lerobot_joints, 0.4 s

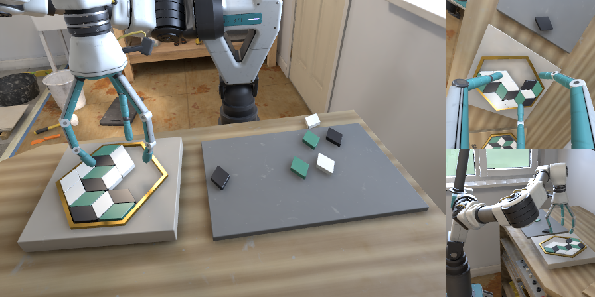R joints 144 60 -104 124 110 -93 62, 555 -260 112, 14 0 -99, 99 0 14, 95, tips 0 -54 200, 47 27 200, -47 27 200. Torso joints 171. Base. Camera 994 -83 458, -77 1 -63, 5 100 -5
{"j1.pos": 144.0, "j2.pos": 60.4, "j3.pos": -104.4, "j4.pos": 123.8, "j5.pos": 109.9, "j6.pos": -92.9, "j7.pos": 61.7, "grip.pos": 54, "thumb_x.pos": 0.0, "thumb_y.pos": -53.6, "thumb_z.pos": 199.6, "index_x.pos": 46.7, "index_y.pos": 26.8, "index_z.pos": 199.5, "middle_x.pos": -46.8, "middle_y.pos": 27.0, "middle_z.pos": 199.7, "t1.pos": 171.5, "forward.pos": 0.0, "left.pos": 0.0, "turn_left.pos": 0.0}

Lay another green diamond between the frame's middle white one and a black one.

{"j1.pos": 144.3, "j2.pos": 50.8, "j3.pos": -102.9, "j4.pos": 126.7, "j5.pos": 115.1, "j6.pos": -88.9, "j7.pos": 73.5, "grip.pos": 34, "thumb_x.pos": 0.0, "thumb_y.pos": -34.4, "thumb_z.pos": 178.0, "index_x.pos": 29.9, "index_y.pos": 17.2, "index_z.pos": 180.0, "middle_x.pos": -30.1, "middle_y.pos": 17.4, "middle_z.pos": 180.4, "t1.pos": 172.1, "forward.pos": 0.0, "left.pos": -0.1, "turn_left.pos": 0.0}
